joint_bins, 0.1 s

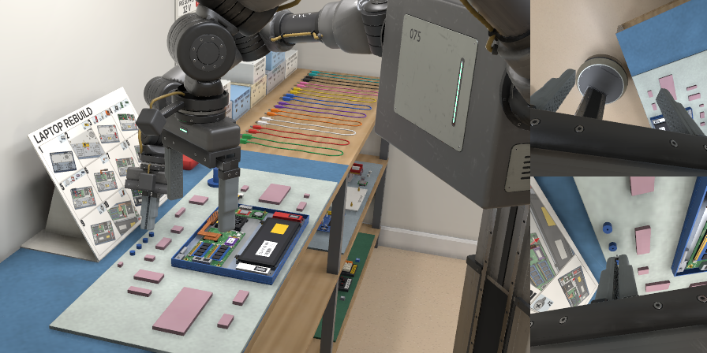R joints 69 64 -103 79 -42 10 48, 497 -492 52, 19 28 -94, -84 54 0, 4. L joints 132 6 -138 100 -42 35 -159, 531 123 370, 0 0 -100, 34 -94 0, 110. Torso joints 842. Base. Camera 742 981 766, -31 -88 -37, -95 31 4

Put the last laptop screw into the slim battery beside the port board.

131 135 124 136 123 133 101 0 128 128 128 128 128 128 128 255 128 128 128 128
